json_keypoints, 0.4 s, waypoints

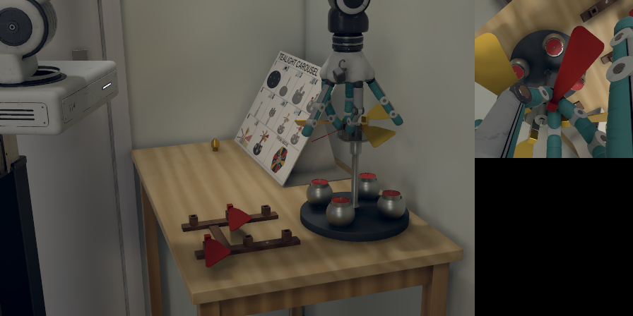R 658 148 1000, 0 0 -100, -46 89 0, 15, tips 0 -16 147, 100 -32 140, 7 11 146, -10 15 147, -100 -33 140. Base. Camera 655 -1158 1357, -16 94 -31, 99 16 -3
{"arm": {"points": [658.4, 148.6, 1120.1, 666.5, 132.9, 1000.1, 650.3, 163.7, 1000.0], "thumb": [0.0, -15.5, 146.9], "index": [100.3, -32.4, 139.8], "middle": [7.4, 10.5, 146.4], "ring": [-10.1, 14.8, 147.0], "little": [-99.9, -32.8, 140.0]}, "base": [0.0, 0.0, 0.000]}

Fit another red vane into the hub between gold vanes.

{"arm": {"points": [645.3, 137.2, 1158.7, 650.2, 114.7, 1038.7, 641.7, 159.9, 1038.7], "thumb": [0.0, -20.5, 146.9], "index": [109.7, -35.5, 131.5], "middle": [11.4, 16.5, 146.3], "ring": [-12.3, 17.2, 146.9], "little": [-107.9, -35.8, 133.0]}}
